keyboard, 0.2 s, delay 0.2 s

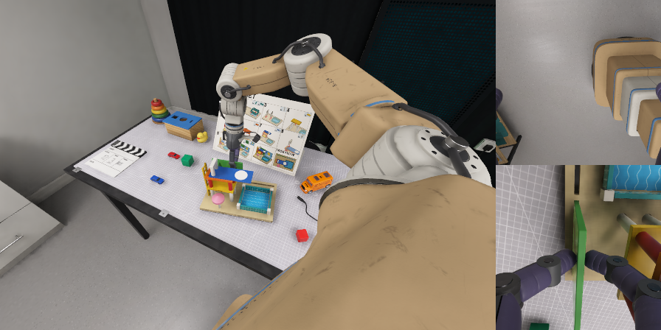R -48 504 514, -4 100 -4, -20 -5 -98, 5, tips 0 -10 145, 0 12 145. L -522 240 -108, 0 100 0, 64 0 77, 126, tips 0 75 146, 0 -74 147. Base. Head -50 45. Camera 1375, 0 71 71, 100 0 0

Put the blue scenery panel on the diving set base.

R> d1 r20 s1 q1 thumb 0 -1 0
